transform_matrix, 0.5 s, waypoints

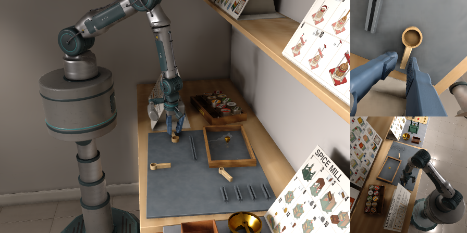R 430 -167 39, -3 16 -99, -99 -13 1, 24. Base. Camera 321 -1683 847, 8 90 -43, 99 -10 -4
matrix: 0.123 -0.992 -0.029 0.430 -0.980 -0.126 0.155 -0.167 -0.158 0.009 -0.987 0.039; gripper: 0.024
base: 0.000 0.000 0.000

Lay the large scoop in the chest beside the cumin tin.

matrix: 0.124 -0.992 -0.027 0.432 -0.980 -0.126 0.154 -0.167 -0.156 0.007 -0.988 0.026
